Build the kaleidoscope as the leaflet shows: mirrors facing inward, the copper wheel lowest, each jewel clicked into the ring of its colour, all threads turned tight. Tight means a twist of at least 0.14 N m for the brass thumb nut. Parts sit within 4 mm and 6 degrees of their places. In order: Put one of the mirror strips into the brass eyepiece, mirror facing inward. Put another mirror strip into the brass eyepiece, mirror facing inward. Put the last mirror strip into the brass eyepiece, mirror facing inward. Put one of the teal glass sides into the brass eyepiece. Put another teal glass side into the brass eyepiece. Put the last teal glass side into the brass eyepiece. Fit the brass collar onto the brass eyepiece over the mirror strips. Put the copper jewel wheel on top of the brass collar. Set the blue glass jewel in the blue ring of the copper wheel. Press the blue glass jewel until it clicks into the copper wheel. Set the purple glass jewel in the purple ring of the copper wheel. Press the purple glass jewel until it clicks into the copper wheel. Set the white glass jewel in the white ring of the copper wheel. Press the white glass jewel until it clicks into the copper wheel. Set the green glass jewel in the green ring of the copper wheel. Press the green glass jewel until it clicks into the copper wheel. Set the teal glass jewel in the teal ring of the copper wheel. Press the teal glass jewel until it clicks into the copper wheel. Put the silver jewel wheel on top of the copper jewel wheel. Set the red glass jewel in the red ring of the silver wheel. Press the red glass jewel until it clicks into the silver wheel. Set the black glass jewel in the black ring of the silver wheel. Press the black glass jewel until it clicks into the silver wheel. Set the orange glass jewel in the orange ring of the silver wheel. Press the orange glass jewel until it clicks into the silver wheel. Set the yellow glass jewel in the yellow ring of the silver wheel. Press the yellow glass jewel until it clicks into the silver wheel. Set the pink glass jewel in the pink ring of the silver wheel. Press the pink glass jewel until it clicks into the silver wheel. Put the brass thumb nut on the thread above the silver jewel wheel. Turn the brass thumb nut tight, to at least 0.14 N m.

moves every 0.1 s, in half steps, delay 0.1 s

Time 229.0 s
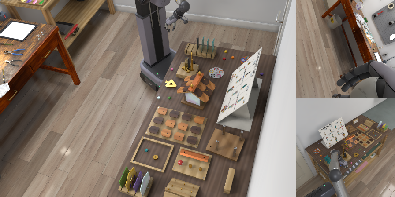C550 R494830675500599514400499500014t513526605i520552606m505553605r491534555e485759732

R432520555505558498500
R448528543505544498500
R471522527503526499500
hold
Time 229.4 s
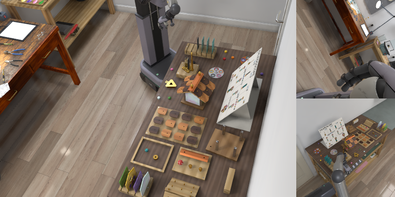C550 R482834684506599516406500535014t513526605i520552606m505553605r491534555e479755732

hold
hold
B501500500
B506504500
B516511499
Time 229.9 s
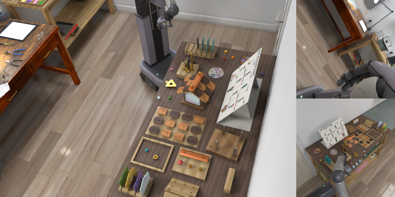C550 R482834685506599516407500536014t513526605i520552606m505553605r491534555e480755732

B528518498
B539525498
B547530498
B552533498
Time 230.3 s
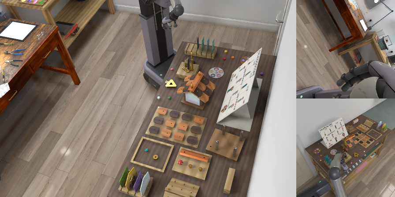C550 R496834680507599516407500536014t513526605i520552606m505553605r491534555e497755727

B554534497
B554535497
B551533497
B547530498
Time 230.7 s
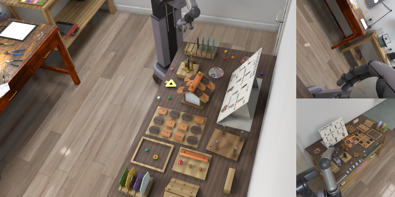C550 R521834671506599516407500537014t513526605i520552606m505553605r491534555e522755718

B540526498
B531520498
B520513499
hold
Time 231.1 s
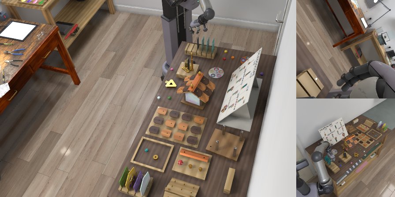C550 R538834665506599516407500538014t513526605i520552606m505553605r491534555e537755712

hold
hold
hold
hold
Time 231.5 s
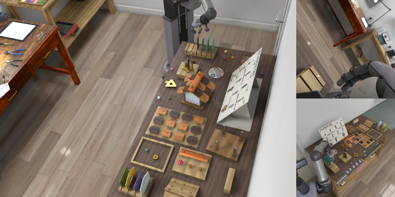C550 R538834665507599516407500538014t513526605i520552606m505553605r491534555e537755712

R504500500
hold
hold
R505522502
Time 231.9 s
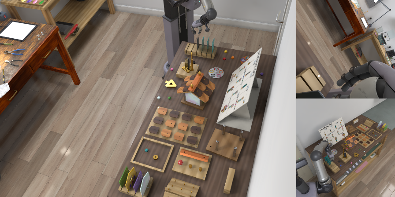C550 R539834664506599516407500537014t513526605i520552606m505553605r491534555e537755712

R510542502
R510542502
hold
hold
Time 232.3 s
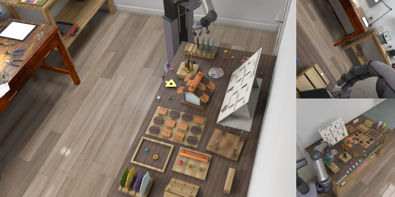C550 R540839664506599516407500538014t513526605i520552606m505553605r491534555e539757710

hold
hold
hold
R503516499502500501500
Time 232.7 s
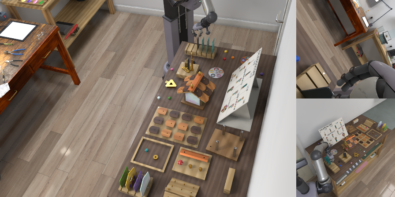C550 R540840664507599516407500538014t513526605i520552606m505553605r491534555e539757710

R501534498
R501542498
R500536500
hold
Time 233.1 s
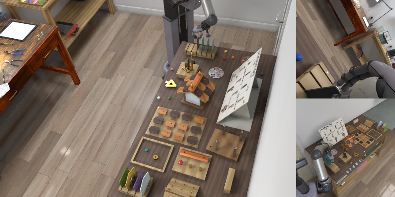C550 R540846664506598517407499538014t513526605i520552606m505553605r491534555e541759708

R500508504
hold
R501500503
hold
hold
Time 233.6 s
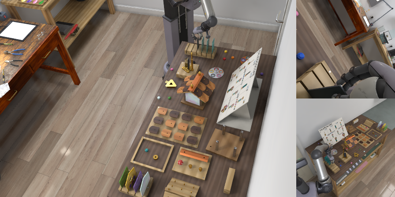C550 R540848664506598517407499538014t513526605i520552606m505553605r491534555e541760707

Rt500506500i500494500m500495500
hold
Rt500506500i500494500m500495500
Rt500506500i500493500m500494500
R499490502t500505500m500494500
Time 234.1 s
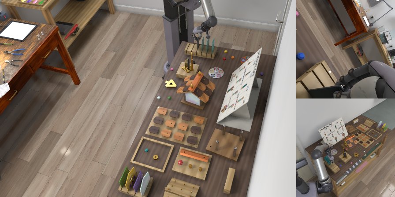C550 R540848664506598517407499538002t513532605i520546606m506547606r491534555e541760707

R499476502t500503499i500498499m500498499
R501460503t501508497i499497498m499499498r500500499
R501446503t501512495i498495498m499497497r500500498
R501442503t501514494i498494497m499495497r500500497e482480516
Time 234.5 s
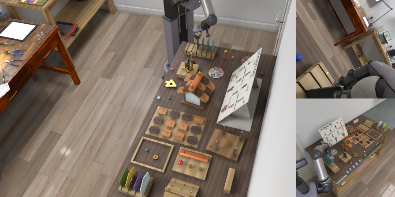C550 R540844664506598517407500538000t513534605i520545606m505546605r491534555e541759708

R501444503t501512495i498493497
R500458500r500500498
R500476500r500500498
Rr500500498
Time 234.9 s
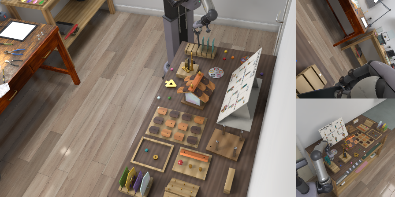C550 R540835664506598517407500537000t512534604i520545605m505546605r491534552e538756711

R501496503
Rr500500498
hold
hold
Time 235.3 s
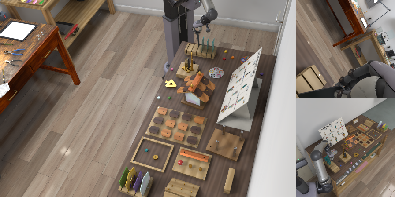C550 R540834664506598517407500538000t512534604i520545605m505546605r491534549e538756711

Rr500501498 B500497493
B501493480
B502488465
B502484451
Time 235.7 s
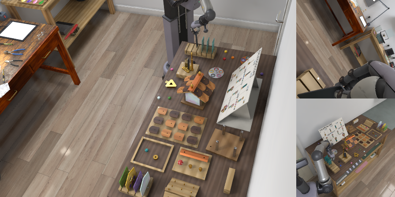C550 R535834663507598516409499541000t512534604i520545605m505546605r491535548e535756710

Rr500501499 B502481440
B502478432
B502476428
B502475425
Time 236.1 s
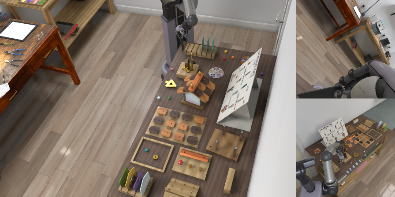C550 R503834657510598515419499559000t512534604i520545605m505546605r491536547e513756703

B502476426
B502477429
B502479437
B502483446
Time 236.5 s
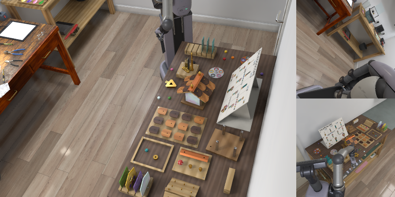C550 R471835659513598512433500574000t512534604i520545605m505546605r491536547e490756702

B502487458
B502491472
B501496487
hold
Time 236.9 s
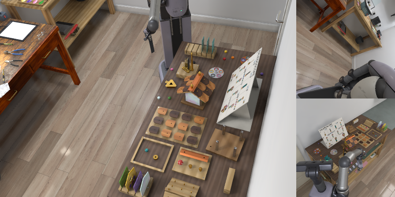C550 R457835661514598511440500580000t512534604i520545605m505546605r491536547e481756703

hold
hold
hold
R500466500
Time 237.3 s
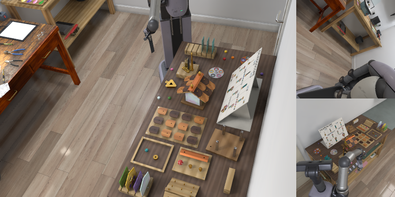C550 R458834661514598511440500580000t512534604i520545605m505546605r491536547e481756703

R502430501
R504396502
R503388503
R501396503
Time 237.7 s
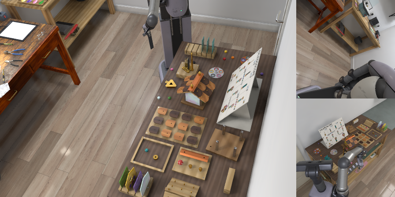C550 R458823661514598511440500580000t512534604i520545605m505546605r491536547e481754706

R501416503e490486522
R501446503
hold
hold
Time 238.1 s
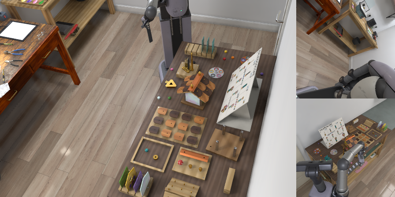C550 R458810661514598511440500580000t512534604i520545605m505546605r491536547e480751710

hold
hold
hold
hold
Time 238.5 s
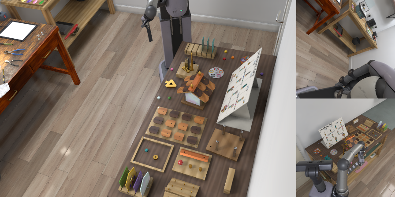C550 R458809661514598511440500580000t512534604i520545605m505546605r491536547e480751710

R504500495500494500500
R514502482499478502500
R528504460497454503500
R549504438497428503500
